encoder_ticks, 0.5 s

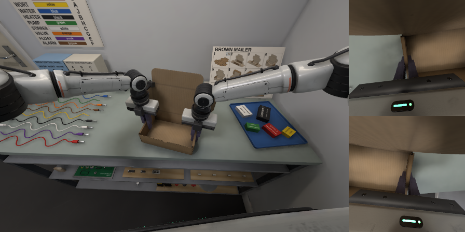R joints 99 30 -119 102 92 -64 91, 442 -137 17, 1 0 -100, -37 -93 0, 9. L joints 93 16 -111 75 99 -71 35, 527 84 32, 0 0 -100, -36 -93 0, 9. Torso joints 399. Base. Head -6 48. Camera 147 -8 516, 66 -7 -74, -11 -99 0
3169,2390,693,3204,3098,1315,3084,9,3108,2235,783,2897,3172,1238,2445,9,399,0,0,2048,1979,2595

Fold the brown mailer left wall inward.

3166,2387,695,3192,3107,1314,3073,0,3070,2224,776,2863,3157,1259,2433,0,398,0,0,2048,1980,2595
